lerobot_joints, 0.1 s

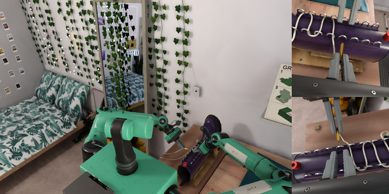R joints 84 36 -95 100 -73 44 -36, 581 -1 927, 0 69 -73, 100 -1 0, 13. L joints 80 46 -94 101 -63 45 -53, 581 85 901, -1 -73 -68, -100 1 0, 6. Torso joints 606. Base. Camera -308 -469 1903, 63 58 -51, 63 -77 -10
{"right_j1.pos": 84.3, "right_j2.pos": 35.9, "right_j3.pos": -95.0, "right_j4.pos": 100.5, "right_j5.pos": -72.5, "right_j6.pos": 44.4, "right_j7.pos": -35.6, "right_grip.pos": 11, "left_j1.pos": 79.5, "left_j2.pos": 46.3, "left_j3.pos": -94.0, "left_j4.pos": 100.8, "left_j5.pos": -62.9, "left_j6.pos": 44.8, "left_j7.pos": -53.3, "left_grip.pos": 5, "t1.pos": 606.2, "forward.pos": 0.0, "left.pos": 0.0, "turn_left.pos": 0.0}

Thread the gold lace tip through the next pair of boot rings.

{"right_j1.pos": 86.5, "right_j2.pos": 34.1, "right_j3.pos": -97.0, "right_j4.pos": 100.1, "right_j5.pos": -74.7, "right_j6.pos": 46.4, "right_j7.pos": -32.3, "right_grip.pos": 11, "left_j1.pos": 79.5, "left_j2.pos": 45.4, "left_j3.pos": -94.3, "left_j4.pos": 100.5, "left_j5.pos": -63.5, "left_j6.pos": 44.3, "left_j7.pos": -52.6, "left_grip.pos": 0, "t1.pos": 606.2, "forward.pos": 0.1, "left.pos": 0.1, "turn_left.pos": 0.0}
